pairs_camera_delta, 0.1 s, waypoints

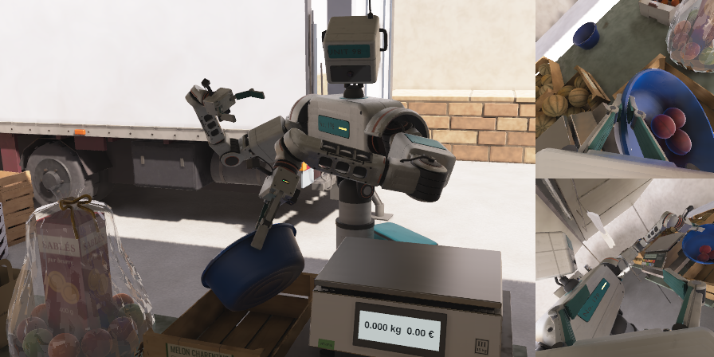R -62 -245 2009, 74 21 -64, -62 58 -53, 144. L -25 148 1367, -35 86 -38, -32 27 91, 10. Camera 657, -3 -97 -24

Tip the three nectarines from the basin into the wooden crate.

R: position x=+0 y=+0 z=+0 grip=+1 | L: position x=-10 y=+26 z=+20 rotation rx=+0.1 ry=+4.3 rz=-3.7 grip=-10
